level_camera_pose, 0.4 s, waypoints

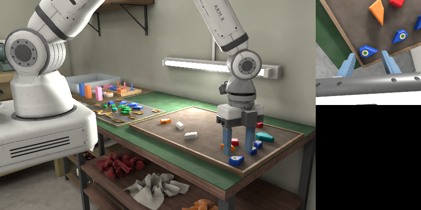R 204 302 631, 0 100 1, 94 0 34, 56. Base. Camera 355, -1 27 96, 100 3 0
R551575408500600501594500534056 B500500500

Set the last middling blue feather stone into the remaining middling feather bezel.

R551581408500600499594500534056
